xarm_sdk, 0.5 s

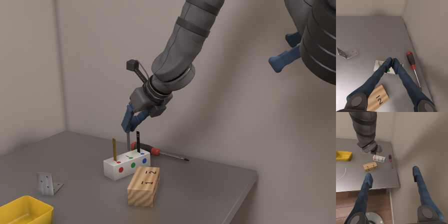R 376 248 356, 48 70 -53, 88 -39 28, 124. L 475 625 138, 45 54 -71, 77 -63 0, 0. Camera -380 412 431, 95 12 -28, 12 -99 0
right.set_servo_cartesian([375.8, 248.0, 356.3, 151.8, -53.2, 89.3])
right.set_gripper_position(850)
left.set_servo_cartesian([475.3, 625.4, 138.4, 179.8, -44.8, 50.9])
left.set_gripper_position(0)

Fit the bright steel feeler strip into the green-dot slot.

left.set_servo_cartesian([475.9, 626.8, 132.7, 179.8, -44.9, 50.8])
left.set_gripper_position(1)
